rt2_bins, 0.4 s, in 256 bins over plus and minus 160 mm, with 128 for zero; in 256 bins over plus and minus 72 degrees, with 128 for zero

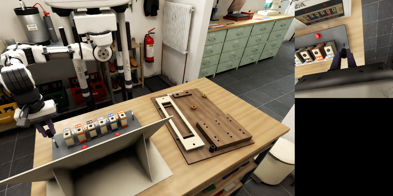R 641 -263 131, 0 1 -100, 14 -99 -1, 18. Base. Camera 1137 -43 579, -76 26 -60, 33 94 -1

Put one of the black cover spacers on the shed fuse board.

0 127 128 118 128 128 128 255 128 128 128
